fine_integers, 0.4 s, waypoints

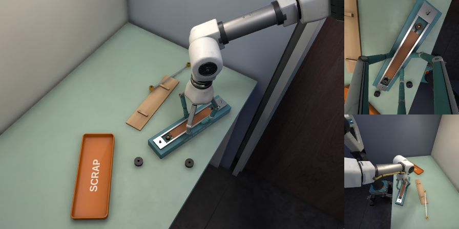R 442 -331 43, 0 0 -100, -94 35 0, 53, tips 0 -33 200, 28 17 200, -29 17 200. Base. Camera 250 208 881, 26 -51 -82, -86 -51 5
44164,-33111,4255,17935,-25757,37,5293,0,-3269,20028,2776,1701,20015,-2861,1714,19996,0,0,0

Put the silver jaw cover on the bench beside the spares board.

44158,-33113,4254,17935,-25756,37,3486,0,-2061,20299,1707,720,20288,-1740,729,20270,0,2,-1
